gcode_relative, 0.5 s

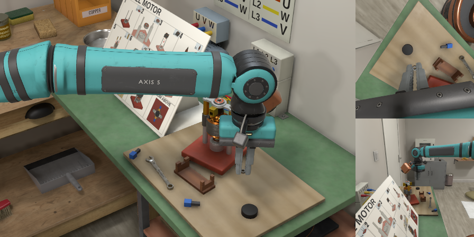R 655 -215 125, 0 0 -100, -89 45 0, 9. Camera 175 -961 853, 33 76 -56, 92 -40 0

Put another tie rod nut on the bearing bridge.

G91 G1 X10.3 Y99.6 Z48.2 A0.0 B0.0 C-7.6 S0.0
